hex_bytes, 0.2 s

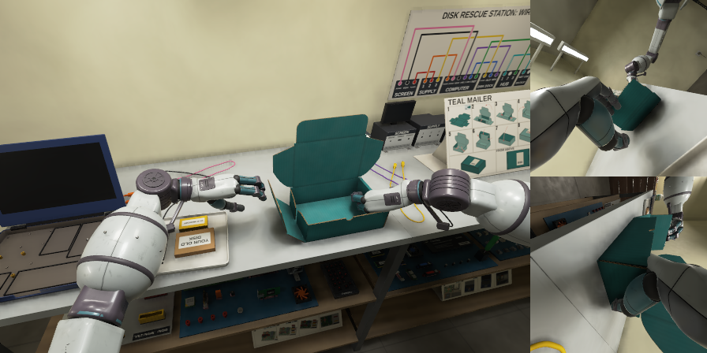R 312 560 643, -10 57 82, -98 9 -18, 3, tips 21 42 154, 30 65 153, 5 65 155. L -55 491 560, 60 71 37, -78 63 4, 59, tips 21 -20 154, 30 -101 154, 6 -96 154. Base. Camera 586, -1 58 81, 100 2 0

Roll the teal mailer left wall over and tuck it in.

800800800800800800FFF8008008008008008008008008007FE7D18598117DC8248C78087E07F3800800800801817802800800800
